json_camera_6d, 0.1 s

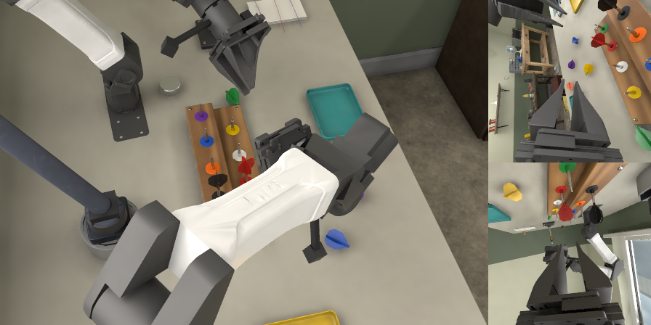R 40 13 811, -48 -32 82, -84 44 -32, 22. L 3 -129 893, 59 80 -4, -38 32 87, 18. Camera 810, 0 -58 -82
{"right": {"position": [0.040, 0.013, 0.811], "rotation": [0.257, 0.838, 0.482, -0.841, 0.439, -0.315], "gripper": 0.022}, "left": {"position": [0.003, -0.129, 0.893], "rotation": [-0.710, 0.500, -0.496, -0.380, 0.322, 0.867], "gripper": 0.018}}

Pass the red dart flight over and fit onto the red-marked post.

{"right": {"position": [0.040, 0.012, 0.807], "rotation": [0.257, 0.838, 0.482, -0.841, 0.439, -0.315], "gripper": 0.022}, "left": {"position": [0.003, -0.129, 0.893], "rotation": [-0.710, 0.499, -0.497, -0.381, 0.321, 0.867], "gripper": 0.018}}
